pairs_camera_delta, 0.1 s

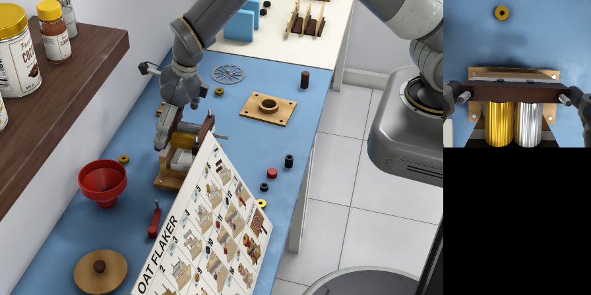R -124 -61 1492, -23 66 72, 29 -66 69, 122, tips 0 -76 176, 30 100 174, 0 69 178, -30 95 176. Base. Camera 1098, -1 -74 -67

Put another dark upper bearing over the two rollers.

position x=+0 y=+0 z=+0 grip=-13 thumb thumb_x=+0 thumb_y=-1 thumb_z=+0 index index_x=+0 index_y=+0 index_z=+0 middle middle_x=+0 middle_y=+1 middle_z=+0 ring ring_x=+0 ring_y=+0 ring_z=+0 | base forward=+0 left=+0 turn_left=+0.0
